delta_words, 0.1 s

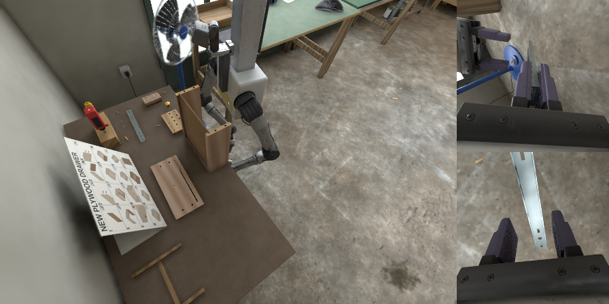R 54 1444 920, -19 76 -62, -96 -27 -3, 48. L 68 1423 801, 6 65 76, -20 75 -63, 8. Base. Camera 1700, 4 85 53, 100 -5 0

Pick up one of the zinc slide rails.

R right 1 near 1 tipaway 0 L right 1 near 1 tipaway 0 close 8 B500500500
